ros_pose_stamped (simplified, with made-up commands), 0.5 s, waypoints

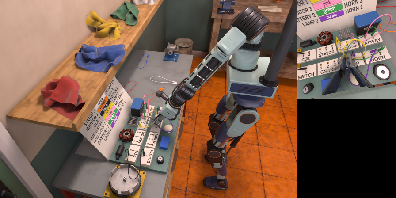R 437 348 873, 51 -1 -86, 0 -100 1, 8. Base. Camera 244 1104 1721, 21 -72 -66, -97 -25 -3
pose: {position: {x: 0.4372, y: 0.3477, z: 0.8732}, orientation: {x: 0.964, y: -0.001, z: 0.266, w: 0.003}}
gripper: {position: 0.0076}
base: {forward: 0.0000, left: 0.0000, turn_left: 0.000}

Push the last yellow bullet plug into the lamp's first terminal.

pose: {position: {x: 0.4348, y: 0.3491, z: 0.8572}, orientation: {x: 0.964, y: 0.001, z: 0.265, w: 0.004}}
gripper: {position: 0.0000}
base: {forward: -0.0004, left: 0.0003, turn_left: 0.000}
